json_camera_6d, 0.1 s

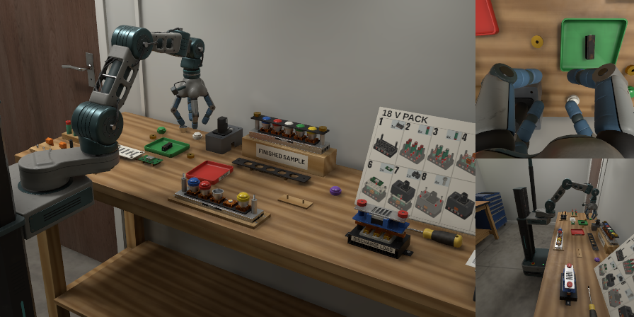R -157 -134 2224, 0 92 39, -19 -39 90, 60, tips 0 -40 157, 39 0 157, 0 39 157, -39 0 157. Base. Camera 875, 0 -92 -40
{"arm": {"position": [-0.157, -0.134, 2.224], "rotation": [-0.981, 0.076, -0.176, -0.191, -0.387, 0.902], "gripper": 0.060, "thumb": [0.000, -0.040, 0.157], "index": [0.039, 0.000, 0.157], "middle": [0.000, 0.039, 0.157], "ring": [-0.039, 0.000, 0.157]}, "base": [0.000, 0.000, 0.000]}

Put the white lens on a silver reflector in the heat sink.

{"arm": {"position": [-0.157, -0.149, 2.276], "rotation": [-0.981, 0.081, -0.174, -0.192, -0.391, 0.900], "gripper": 0.060, "thumb": [0.000, -0.040, 0.157], "index": [0.039, 0.000, 0.157], "middle": [0.000, 0.040, 0.157], "ring": [-0.040, 0.000, 0.157]}, "base": [0.000, 0.000, 0.000]}
